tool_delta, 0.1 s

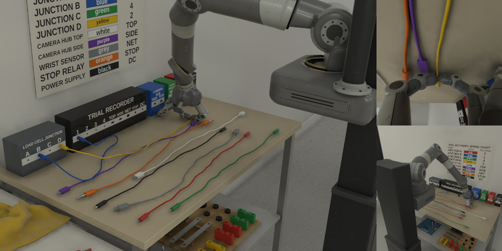R 31 755 1816, 14 91 40, -90 -5 44, 1, tips 0 -15 157, 30 125 157, 0 9 160, -30 123 157. Base. Camera 761, 1 40 92, 100 -3 0

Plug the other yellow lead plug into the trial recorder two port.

R501499500500500500499t500503499i500493506m500493496r500492506 B500500500
